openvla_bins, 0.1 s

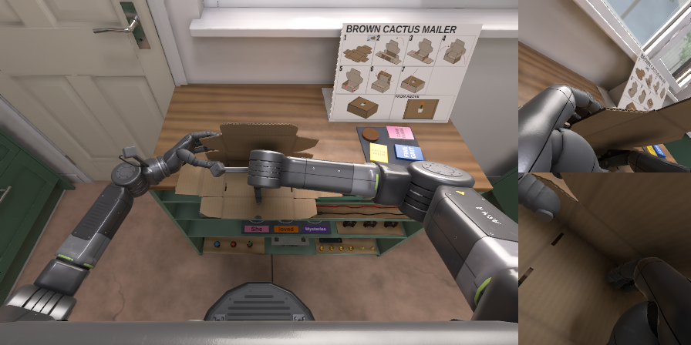R 0 30 687, 0 61 79, 1 -79 61, 96, tips 15 -12 123, 21 106 124, 4 107 125, -13 107 122, -28 105 102. L -106 -56 624, 99 13 3, -10 87 -48, 60, tips 15 -9 125, 21 -84 125, 4 -84 125, -13 -86 122, -27 -88 109. Base. Head 0 55. Camera 1399, 0 -56 -83

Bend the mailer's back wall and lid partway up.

128 128 128 128 128 128 255 128 128 128 128 128 128 128 128 128 128 128 128 128 128 128 129 116 133 116 128 125 159 128 128 128 128 128 128 128 128 128 128 128 128 128 128 128 128 128 128 128 128
